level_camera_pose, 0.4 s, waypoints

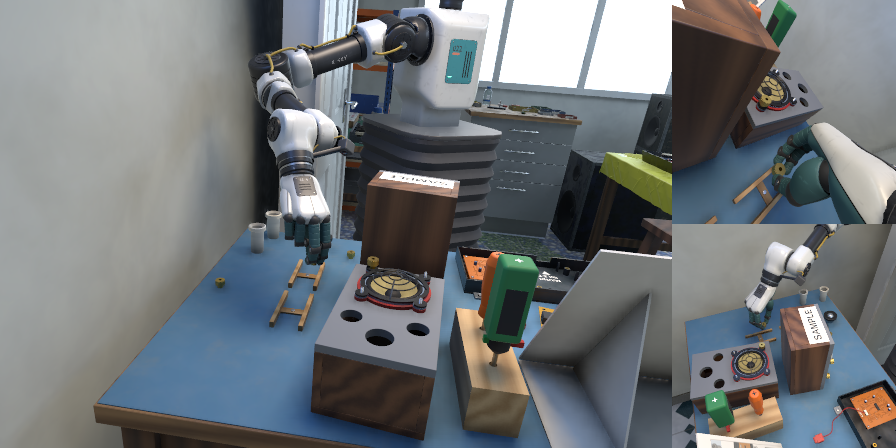R -18 342 723, 1 100 0, 34 0 -94, 7, tips 16 36 124, 24 61 125, 6 56 125, -10 43 56, -22 42 51. Base. Camera 456, 2 36 93, 100 -7 0
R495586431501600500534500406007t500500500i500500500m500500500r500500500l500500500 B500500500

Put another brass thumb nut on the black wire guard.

R505569425501600501569500428000t503518493i497487495m500494497l501499501
